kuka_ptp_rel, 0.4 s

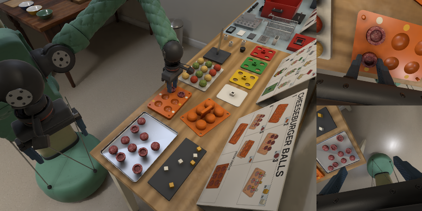R joints 116 22 -86 102 -64 98 -97, 637 78 1139, 0 0 -100, 0 -100 0, 110. L joints 20 116 -29 124 107 -71 32, 491 607 893, 0 0 -100, 20 -98 0, 35. Torso joints 489. Base. Camera 1010 108 1579, -52 41 -75, 65 76 -4

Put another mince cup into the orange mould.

L: PTP_REL {A1 -0.48, A2 -0.12, A3 0.38, A4 -0.06, A5 -0.25, A6 -0.32, A7 0.24}
L: GRIP(50.4)
